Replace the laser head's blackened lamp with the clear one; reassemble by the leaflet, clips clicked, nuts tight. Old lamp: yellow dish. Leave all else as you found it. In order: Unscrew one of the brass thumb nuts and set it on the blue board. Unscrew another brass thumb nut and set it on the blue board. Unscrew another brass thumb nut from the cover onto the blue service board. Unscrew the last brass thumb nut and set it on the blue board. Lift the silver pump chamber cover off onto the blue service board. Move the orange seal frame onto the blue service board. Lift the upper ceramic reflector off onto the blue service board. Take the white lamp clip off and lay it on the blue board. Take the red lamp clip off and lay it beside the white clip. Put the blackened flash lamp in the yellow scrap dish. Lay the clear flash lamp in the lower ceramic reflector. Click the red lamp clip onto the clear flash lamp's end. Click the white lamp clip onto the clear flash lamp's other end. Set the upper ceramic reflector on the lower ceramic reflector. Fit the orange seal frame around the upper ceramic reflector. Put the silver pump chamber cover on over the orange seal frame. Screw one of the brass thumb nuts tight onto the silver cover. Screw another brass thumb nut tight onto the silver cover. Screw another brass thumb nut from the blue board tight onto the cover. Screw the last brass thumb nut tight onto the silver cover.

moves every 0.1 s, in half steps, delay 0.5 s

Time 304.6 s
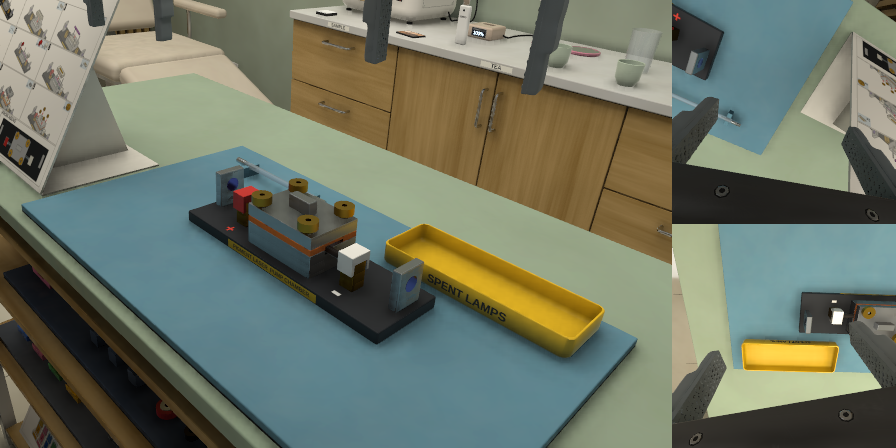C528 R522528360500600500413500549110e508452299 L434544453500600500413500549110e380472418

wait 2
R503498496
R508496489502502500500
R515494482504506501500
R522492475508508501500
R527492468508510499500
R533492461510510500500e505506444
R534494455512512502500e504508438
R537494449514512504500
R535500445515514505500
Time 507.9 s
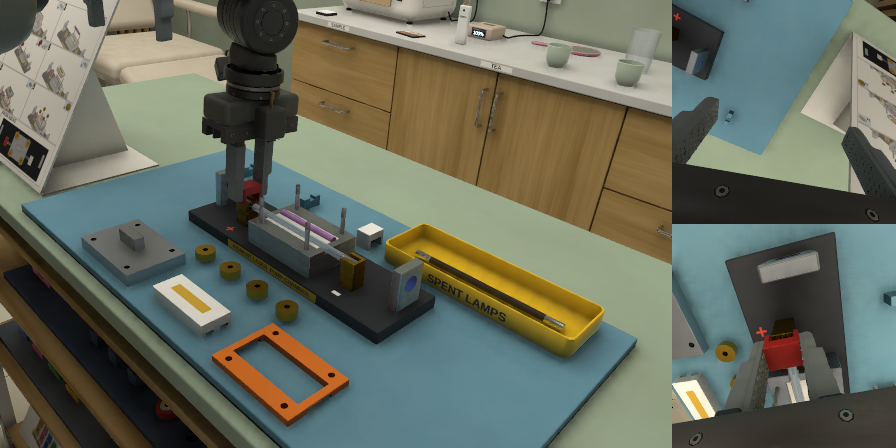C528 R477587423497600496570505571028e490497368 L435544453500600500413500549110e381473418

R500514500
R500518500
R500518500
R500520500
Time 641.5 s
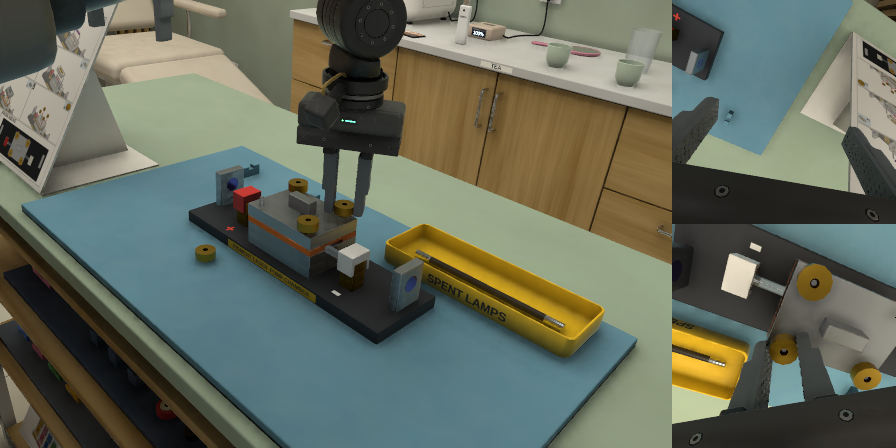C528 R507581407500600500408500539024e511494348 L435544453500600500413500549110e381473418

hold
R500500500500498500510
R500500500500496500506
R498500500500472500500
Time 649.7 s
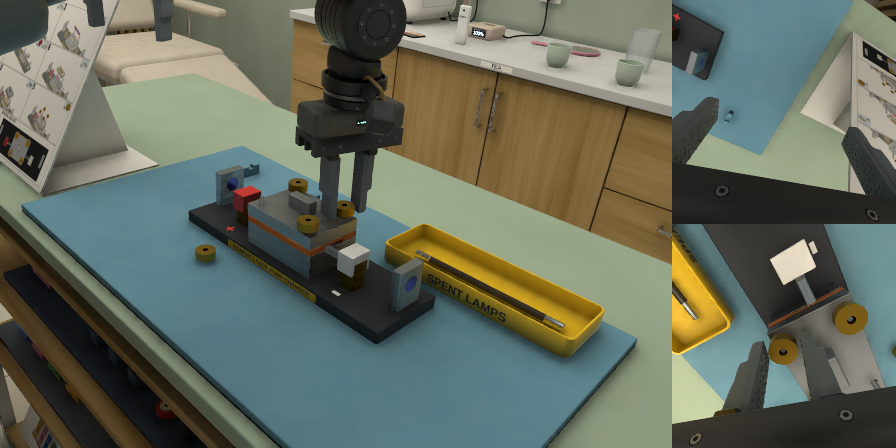C528 R507582406500600500420500440030e508489349 L434544453500600500413500549110e381473418

R500500500500374500500
R500500500500414500500
hold
hold
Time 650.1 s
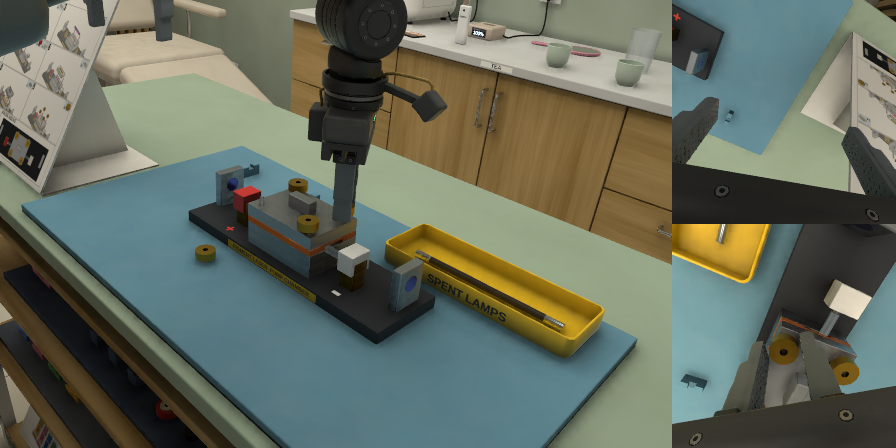C528 R507581407500600500496500400030e508489349 L435544453500600500413500549110e381473418

R500500498500500500500
hold
hold
R500500500500502500488
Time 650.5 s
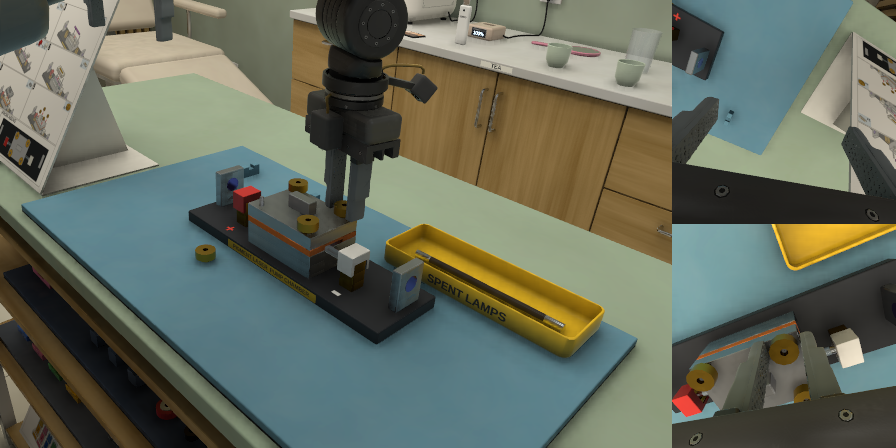C528 R507581407500600500562500422030e508489349 L435544453500600500413500549110e381473418

R500500500500512500500
R498500500500544500500
R500500500500580500500
R500500500500606500500
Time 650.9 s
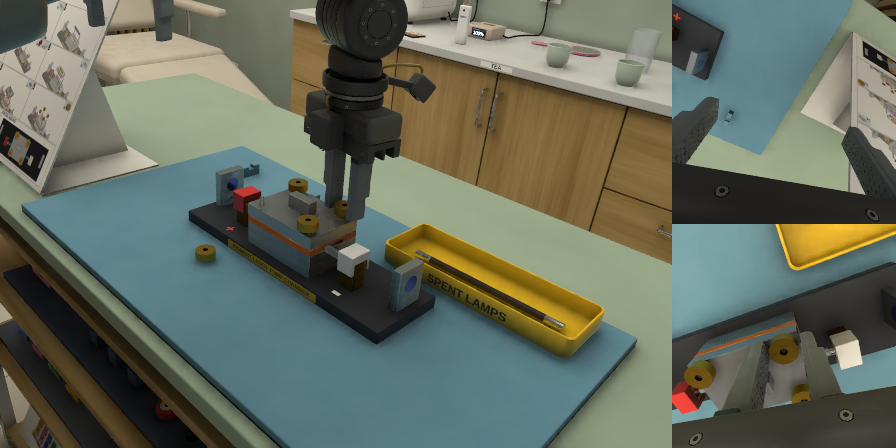C528 R507581406500600500563500422030e508489349 L435544453500600500413500549110e381473418

R500500500500614500500
R500500500500616500490e506518501
R500500500500616500500e502506500
R500500500500616500500e500502502
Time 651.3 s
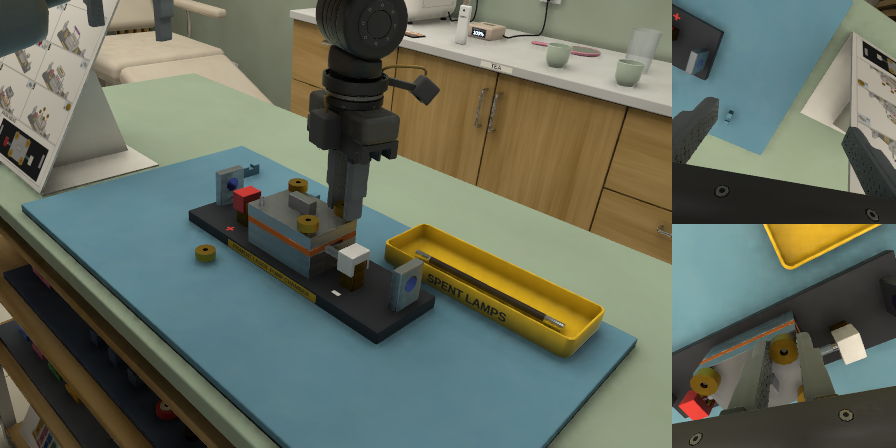C528 R507581407500600500548500412024e508489348 L434544453500600500413500549110e381473418

R500500500500616500500e500500500
R500500500500614500500
R500500500500614500500e500500500
R500500500500614500500
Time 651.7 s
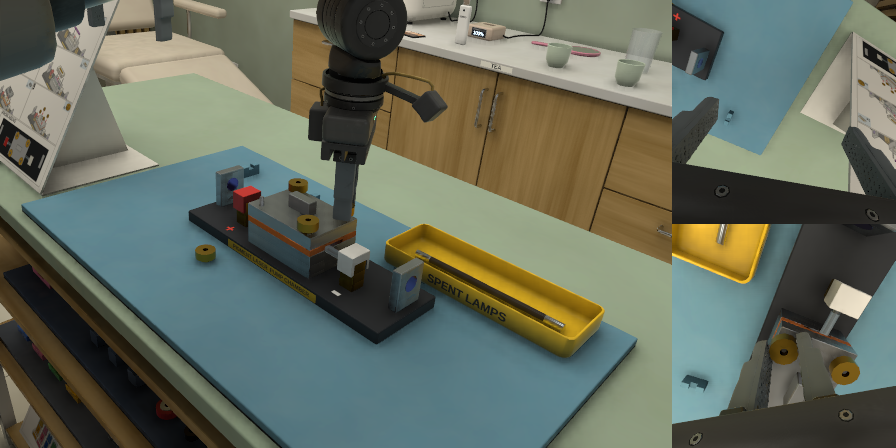C528 R507581407500600500475500403024e510494348 L434544453500600500413500549110e381473418

R500500500500616500500e498492500
R500500500500616500500
R500500500500608500500e498496502
R500500500500572500500
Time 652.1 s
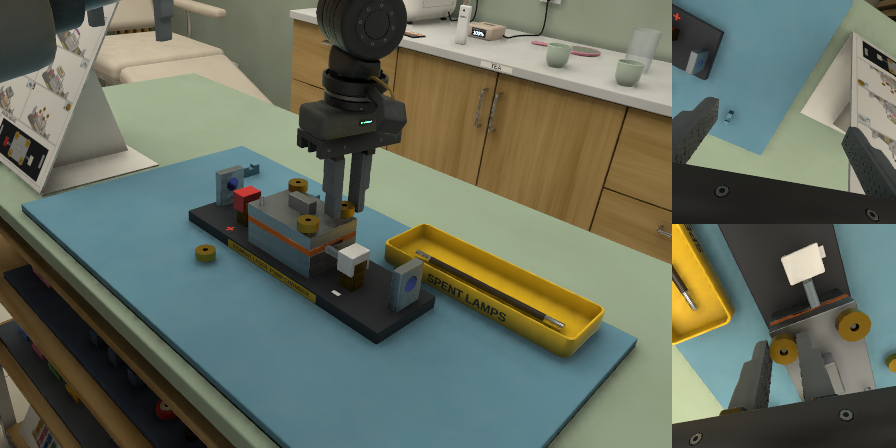C528 R507582407500600500410500457023e511495348 L435544453500600500413500549110e381473418

R500500500500532500500
hold
hold
R500500500500502500510
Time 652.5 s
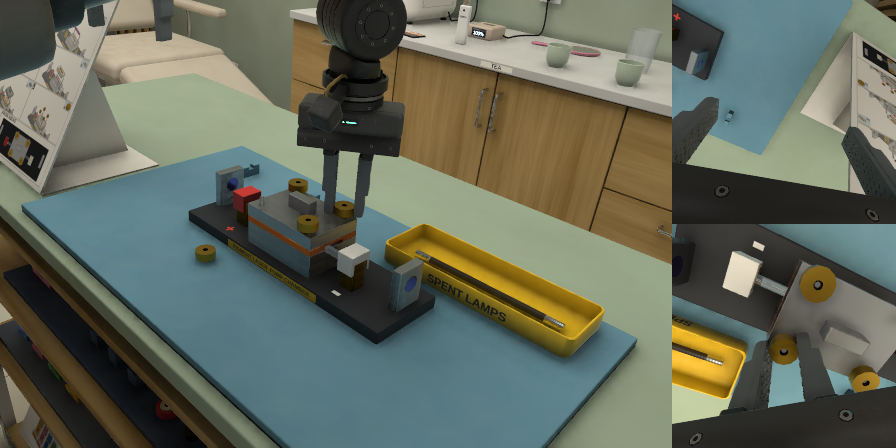C528 R507582407500600500405500531023e511495348 L434544453500600500413500549110e381473418

R500500500500502500509
hold
hold
R498498500
R498494500
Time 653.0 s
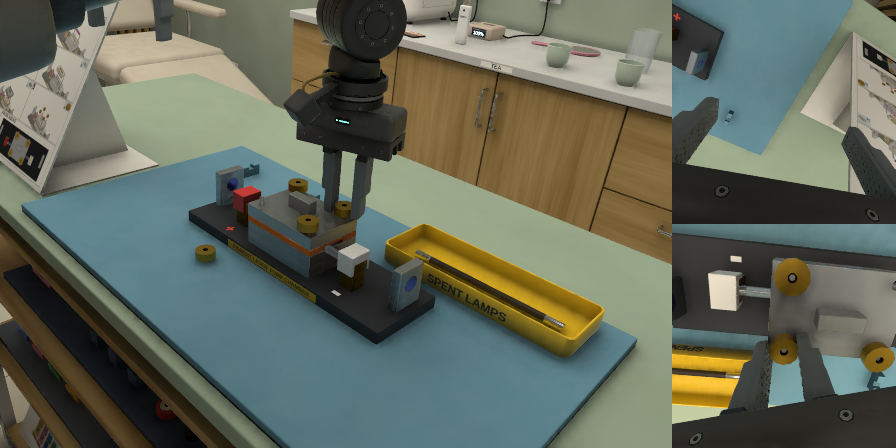C528 R507582407500600500410500543023e511494348 L434544453500600500413500549110e381473418

R498488500500492500500
R500480500500452500500
R500474500500408500500
R500468500500382500500e484456499
R494464499500374500500e482450497
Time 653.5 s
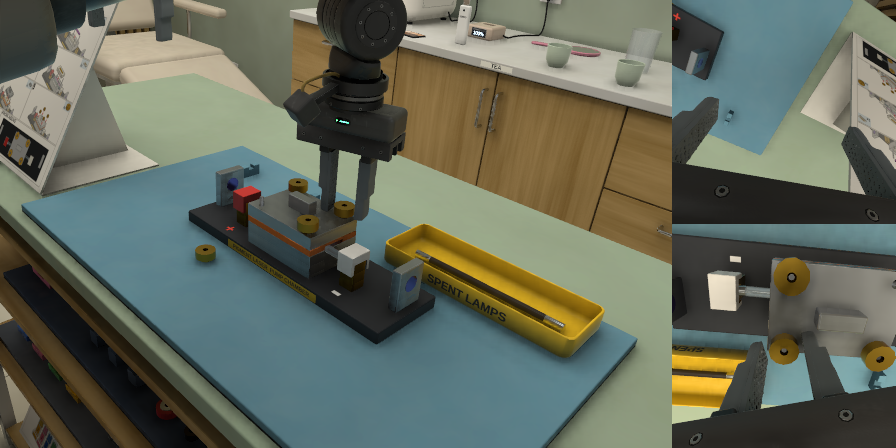C528 R507582407500600500410500544032e511494348 L435544453500600500413500549110e381473418

R464466498500374500500e478448500
R431472499500374500500
R403490499500372500500
R395508499500374500500
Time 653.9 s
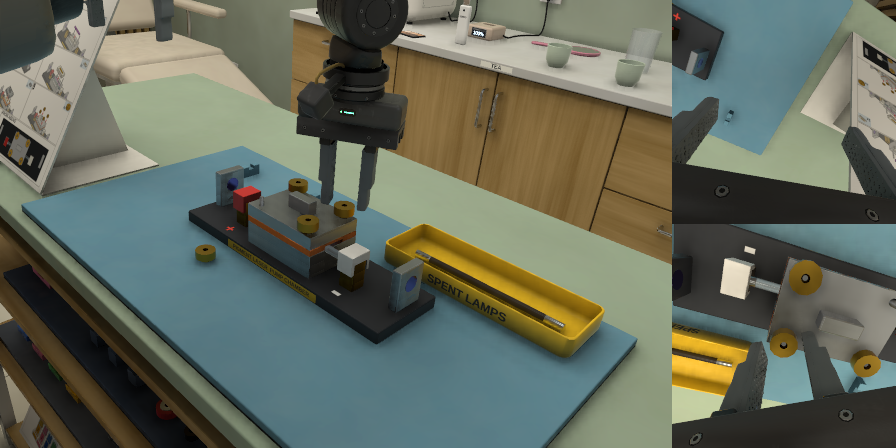C528 R507578407500600500401500517032e510491348 L435544453500600500413500549110e381473418

R393526499500374500500e471498530
R395536499500374500500e470508538
R403552499500374500500e467514541
R411562500500374500500
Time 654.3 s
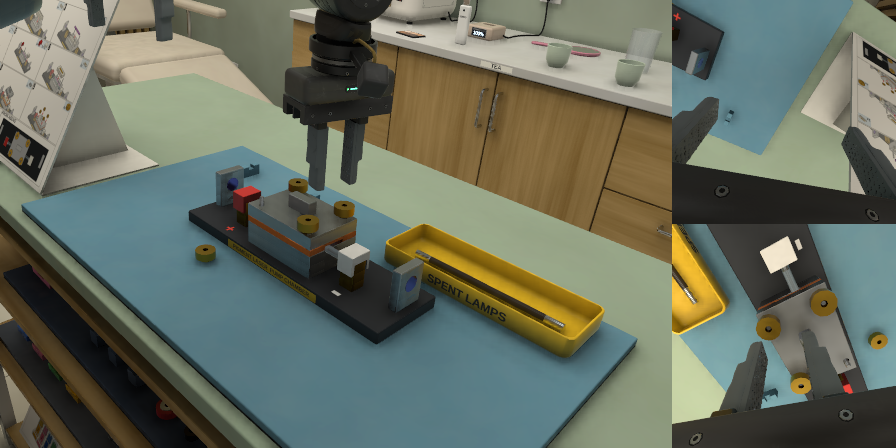C528 R501572406500600500422500437032e506482348 L435544453500600500413500549110e381473418

R434574497500374500500e473536542
R456574499500378500500e486548534
R480558499500402502500e495538521
R494536501500432502500e500530512
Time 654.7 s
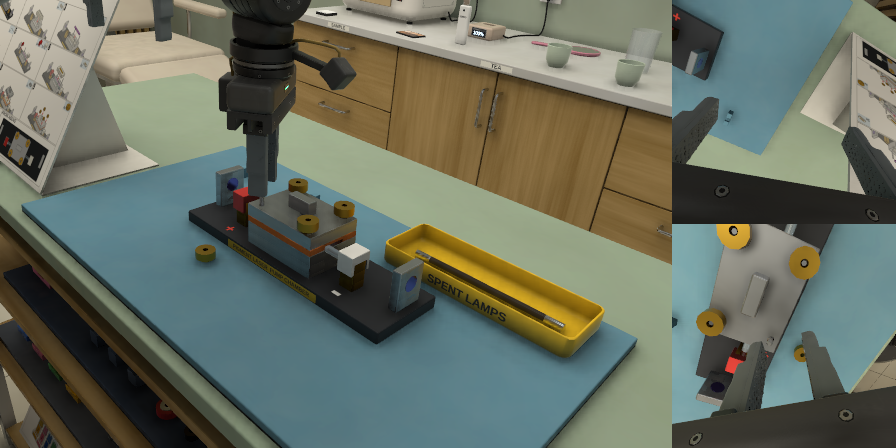C528 R478577406500600500506500400032e498480355 L434544453500600500413500549110e381473418

R500514500502466500500e508518501
R500506498e511518498
R500500500500498500500e506510499
R500500500
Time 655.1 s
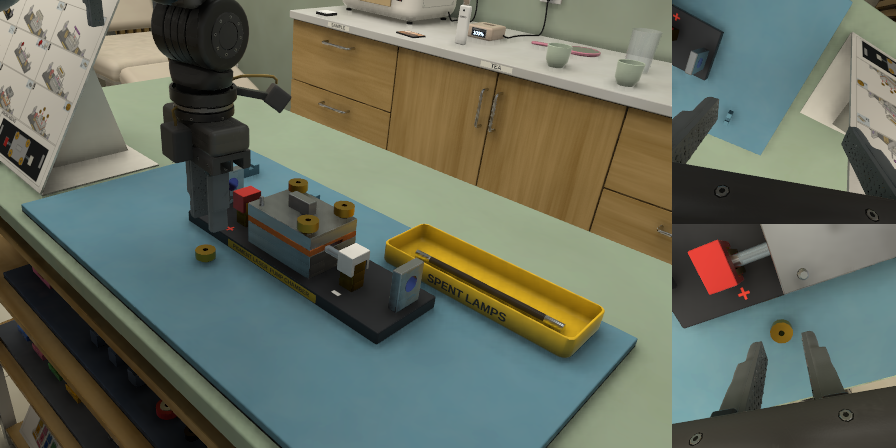C528 R466591406501600500578499437032e494488362 L434544453500600500413500549110e381473418

hold
hold
R500500500
R500500500500496500500
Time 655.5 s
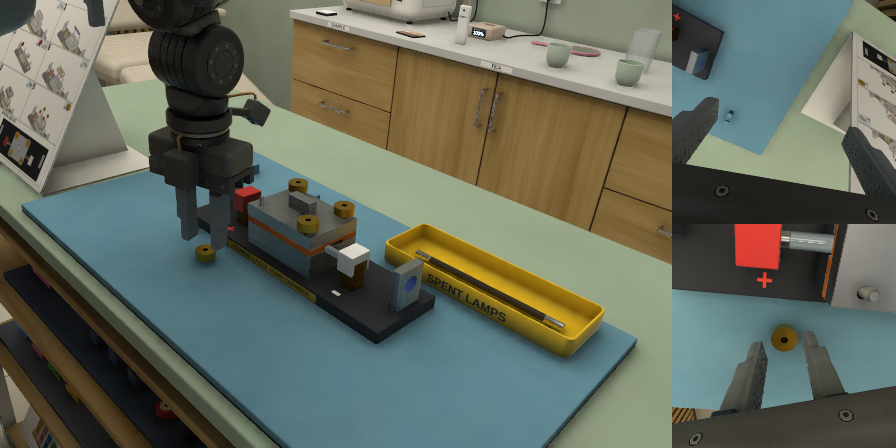C528 R466594406500600500590500456032e495491362 L434544453500600500413500549110e381473418

R500502500500486500500
R500506500500484500500
R500514500
R500520500
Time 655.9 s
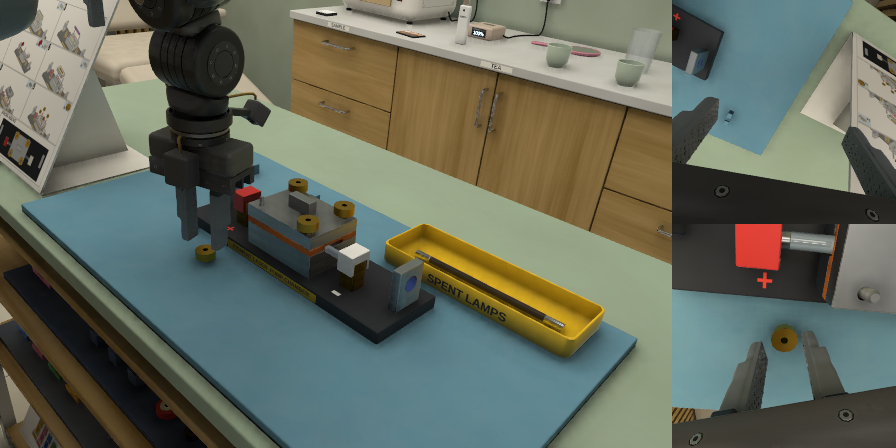C528 R466594406500600500590500456032e495491362 L434544453500600500413500549110e381473418

R500520500
R500516500
R500512500
hold
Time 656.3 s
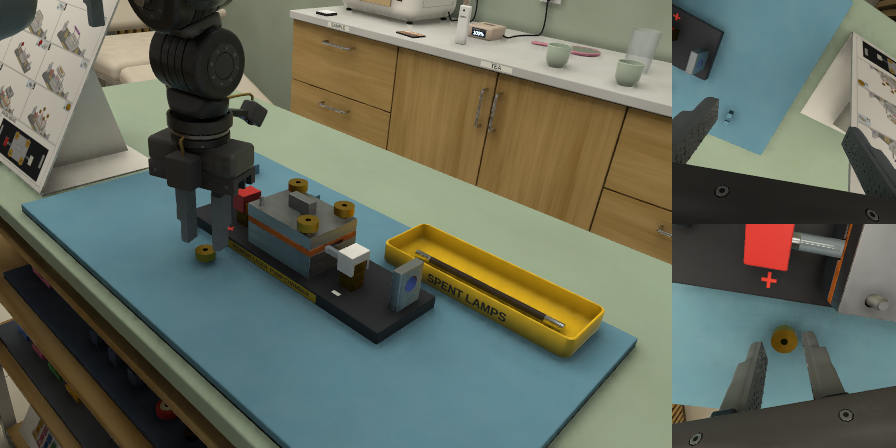C528 R466595406500600500593500463032e495491363 L434544453500600500413500549110e381473418

hold
hold
R500500500500500500485
hold
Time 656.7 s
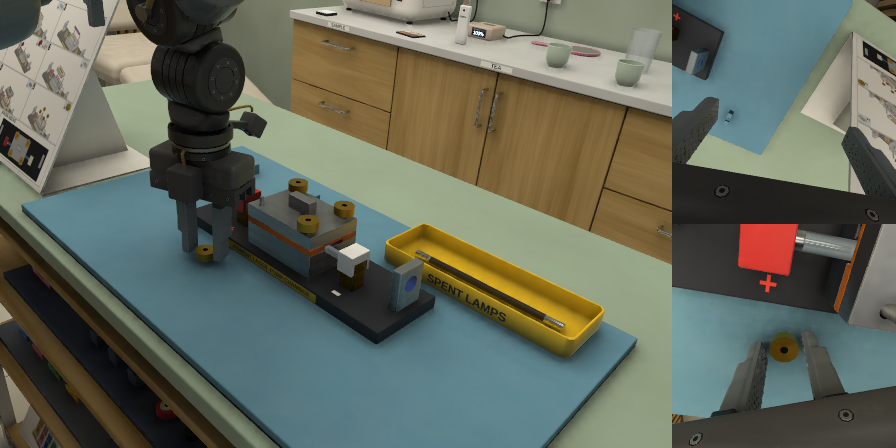C528 R466599406500600500593500463032e495494364 L434544453500600500413500549110e381473418

hold
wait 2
R500494500
R500486500500492500500
R500476500502456500490
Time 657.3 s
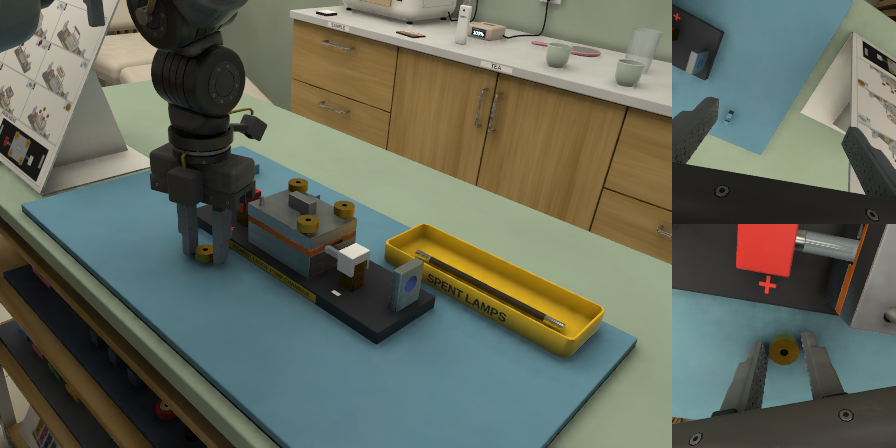C528 R466599406500600500593500463025e495495364 L434544453500600500413500549110e381473418

R500470500500416500500e499476492
R500460500500392500500e498468489
R502452500500388500500e492456489
R510440502500386500500e499454482
R518436503500386500500e501456480
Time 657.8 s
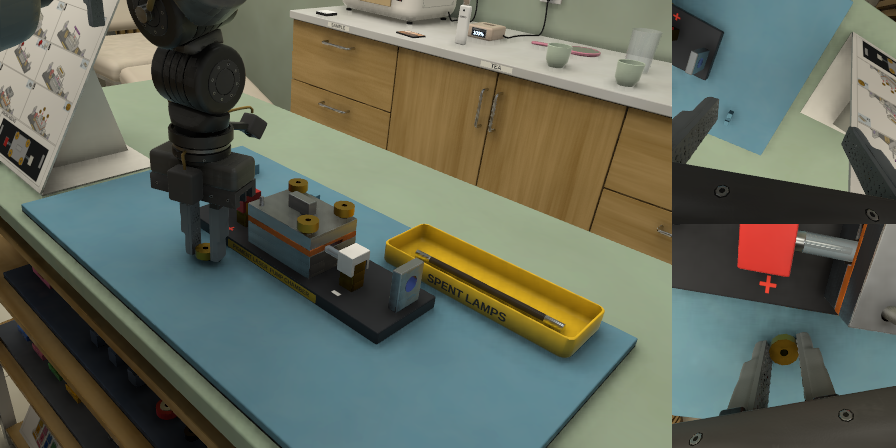C528 R466598406500600500594500466024e495493363 L435544453500600500413500549110e381473418

R527438506500386500500e502458478
R539444510500384500500e504466478
R549454512500384500500e511482480
R554466515500386500500e511488484
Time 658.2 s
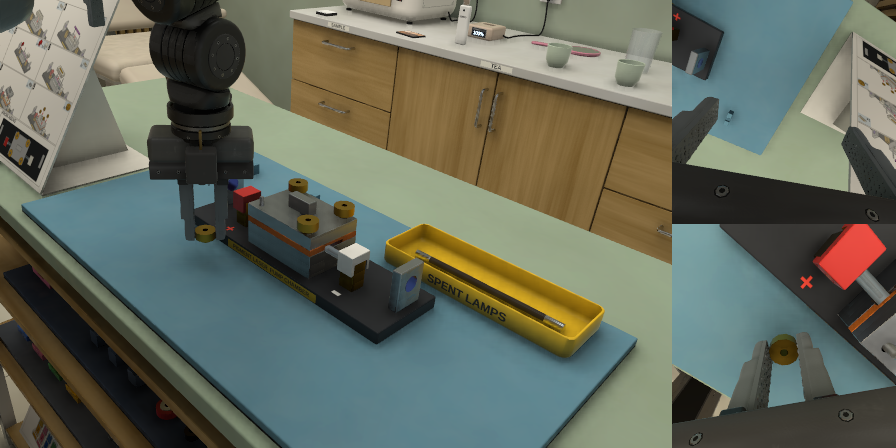C528 R467590406500600500594500535024e494485361 L435544453500600500413500549110e381473418

R553484513500386500500e503490492
R545500511500388500500
R525510506500410500500
R510514504500438498500
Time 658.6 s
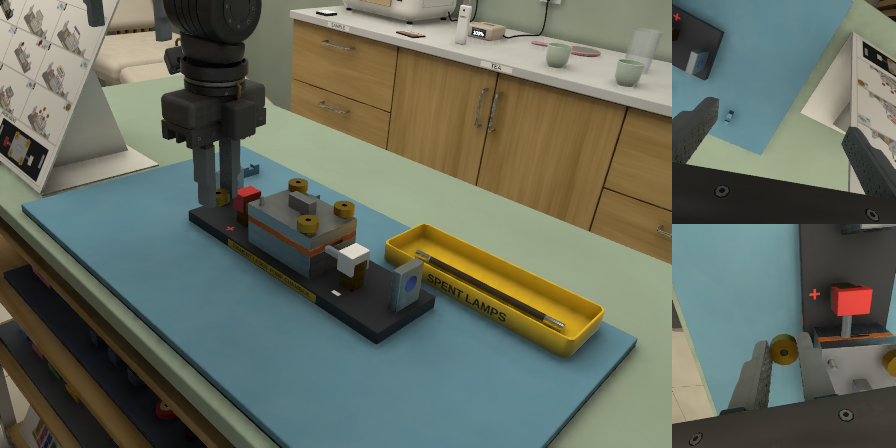C528 R472579407500600500551500586024e495479357 L434544453500600500413500549110e381473418

R500512500500466498500
R500508500
hold
hold
